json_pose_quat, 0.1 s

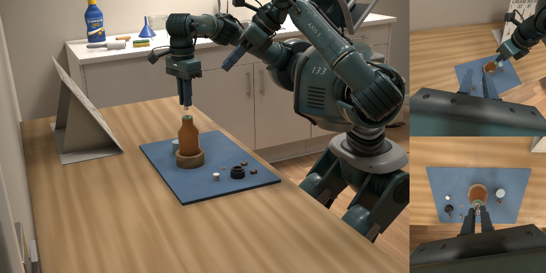R 522 19 200, 1 1 -100, 26 -96 -1, 13. L 456 181 329, 60 -35 -72, -49 -87 2, 23. Base. Camera 913 1302 613, -30 -88 -36, -94 35 -6
{"right": {"position": [0.522, 0.019, 0.200], "rotation": [0.005, -0.991, -0.133, -0.005], "gripper": 0.013}, "left": {"position": [0.456, 0.181, 0.329], "rotation": [0.103, 0.899, -0.230, 0.357], "gripper": 0.023}, "base": [0.000, 0.000, 0.000]}

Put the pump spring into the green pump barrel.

{"right": {"position": [0.522, 0.019, 0.195], "rotation": [0.005, -0.991, -0.132, -0.005], "gripper": 0.008}}
